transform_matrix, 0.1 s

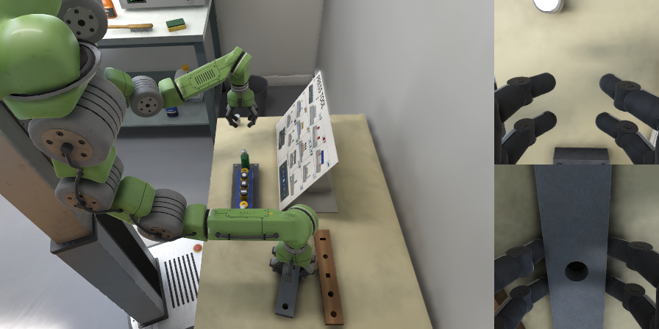R 416 -328 16, 0 0 -100, -84 55 0, 44, tips 19 -30 146, 18 30 147, -18 30 146, -18 -30 147. L 459 223 100, 0 0 -100, 94 -35 0, 35, tips 19 26 147, 18 -25 147, -18 -25 146, -18 25 147. Base. Camera 219 -643 927, 17 61 -77, 94 -33 -5
right matrix: -0.550 -0.835 -0.002 0.416 -0.835 0.550 0.002 -0.328 -0.001 0.002 -1.000 0.016; gripper: 0.044; thumb: 0.019 -0.030 0.146; index: 0.018 0.030 0.147; middle: -0.018 0.030 0.146; ring: -0.018 -0.030 0.147
left matrix: 0.348 0.937 0.000 0.459 0.937 -0.348 0.002 0.223 0.002 -0.001 -1.000 0.100; gripper: 0.035; thumb: 0.019 0.026 0.147; index: 0.018 -0.025 0.147; middle: -0.018 -0.025 0.146; ring: -0.018 0.025 0.147
base: 0.000 0.000 0.000

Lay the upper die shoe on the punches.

right matrix: -0.550 -0.835 -0.001 0.417 -0.835 0.550 0.002 -0.328 -0.001 0.002 -1.000 0.019; gripper: 0.027; thumb: 0.019 0.004 0.131; index: 0.018 -0.017 0.122; middle: -0.018 -0.016 0.122; ring: -0.018 0.017 0.122
left thumb: 0.019 0.027 0.147; middle: -0.018 -0.024 0.146; ring: -0.018 0.025 0.146
